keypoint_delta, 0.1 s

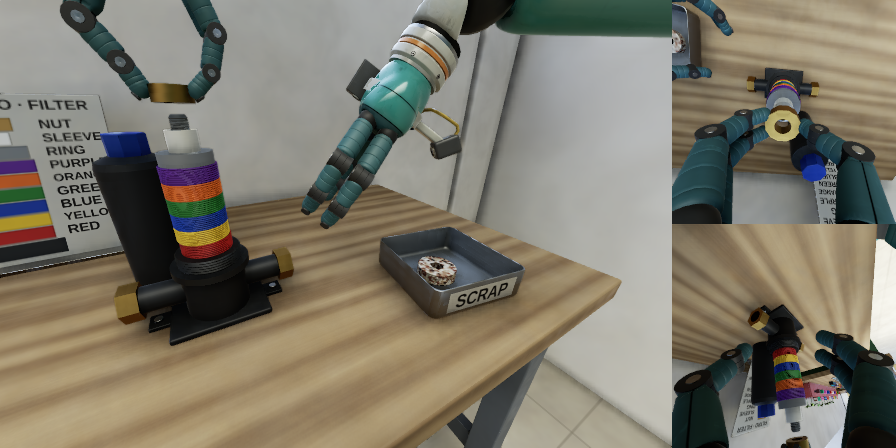R -10 90 277, -57 82 -6, -5 -10 -99, 70, tips 0 -44 146, 12 43 147, -12 43 146. L -162 -25 281, 0 100 -1, -87 -1 -50, 29, tips 0 23 145, 12 -22 146, -12 -23 147. Base. Head -12 24. Camera 250, 0 41 91, 100 0 0

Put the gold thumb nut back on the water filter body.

R500500500500500504500499495t500499500i500500500m500500500 L500502499515500504485500496t500483494i500512496m500515495 B500500500
